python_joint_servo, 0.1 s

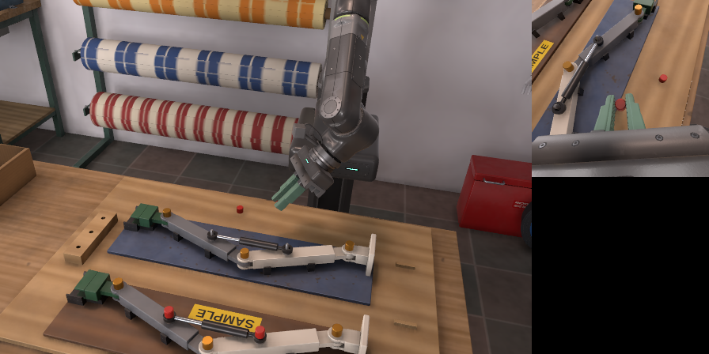R joints -1 36 93 123 -48 106, 544 -96 105, 27 -62 -74, -92 -40 0, 15. Torso joints 505. Base. Camera 1377 16 717, -82 -14 -55, -19 98 3
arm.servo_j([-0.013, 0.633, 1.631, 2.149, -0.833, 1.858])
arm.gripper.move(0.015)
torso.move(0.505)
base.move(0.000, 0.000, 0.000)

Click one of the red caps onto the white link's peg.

arm.servo_j([-0.036, 0.691, 1.486, 2.204, -0.856, 1.736])
arm.gripper.move(0.000)
